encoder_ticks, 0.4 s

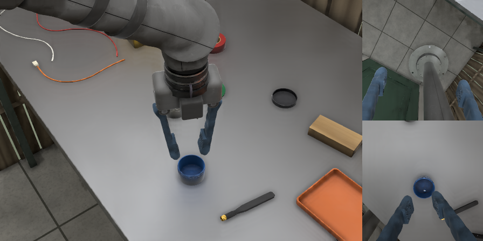R joints 121 -16 140 95 40 62 90, 546 -365 93, 1 0 -100, 33 -94 1, 34. L joints 113 19 -84 117 -101 112 -141, 340 1 284, 0 0 -100, -39 -92 0, 124. Camera 44 -453 713, 66 13 -74, 16 -99 -3
3422,1862,3635,3125,2503,2752,3075,34,3336,2268,1092,3378,901,3324,449,124

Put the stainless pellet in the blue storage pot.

3501,1840,3630,3178,2449,2797,3063,58,3336,2268,1092,3379,901,3323,449,124
